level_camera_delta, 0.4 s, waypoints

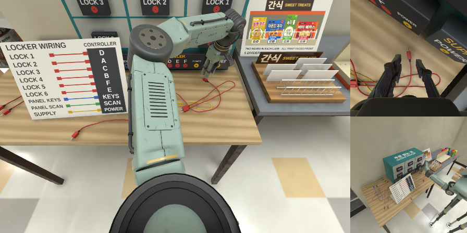R 165 494 641, -13 97 20, 84 0 55, 36. Base. Head 0 53. Camera 566, 0 80 60, 100 0 0

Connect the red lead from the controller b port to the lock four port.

R502506500500500499500 B500500500
